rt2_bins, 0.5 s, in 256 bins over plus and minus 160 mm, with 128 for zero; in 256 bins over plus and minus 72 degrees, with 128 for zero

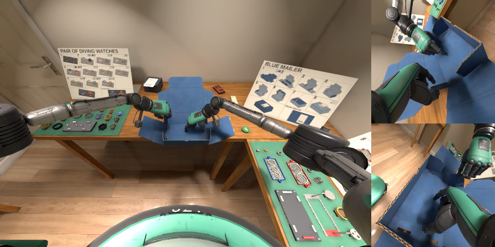R 510 -48 898, 1 -2 -100, 6 100 -2, 51, tips 15 1 124, 15 92 126, 6 44 74, -10 40 66, -21 39 59. L 563 116 954, 40 1 -92, -10 99 -3, 8, tips 16 -30 123, 16 -63 124, 6 -43 73, -10 -40 65, -22 -39 59. Base. Head 0 48. Camera 82 0 1449, 66 0 -75, 0 -100 0

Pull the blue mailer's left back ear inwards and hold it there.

0 128 128 128 128 128 128 121 128 128 128 128 128 129 128 128 128 128 128 128 128 128 128 128 128 128 128 128 128 239 128 126 129 128 128 129 128 128 130 128 128 129 128 128 128 128 128 128 128 128
